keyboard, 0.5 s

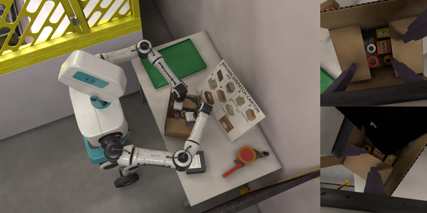R 145 1534 524, -28 96 3, 95 27 18, 0. L 94 1552 632, 1 100 1, -17 1 -98, 112. Base. Camera 1664, -1 92 38, 100 1 0

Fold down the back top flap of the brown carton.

R> d34 r88 w11 i8 q10 j1
